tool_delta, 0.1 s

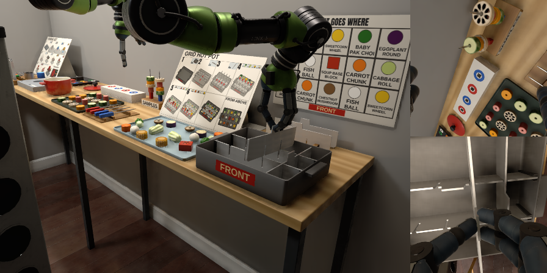R 182 235 729, 3 99 -13, 73 -11 -68, 0, tips 0 -9 144, 12 7 146, -12 6 146. L -307 117 1354, 16 84 52, -36 54 -76, 126, tips 0 75 145, 12 -74 147, -12 -74 147. Base. Camera 369, 0 35 94, 100 -1 0

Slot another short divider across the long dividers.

R498499513500504500500t500511495i500491496m500492496 L500500500500500500500 B500500500
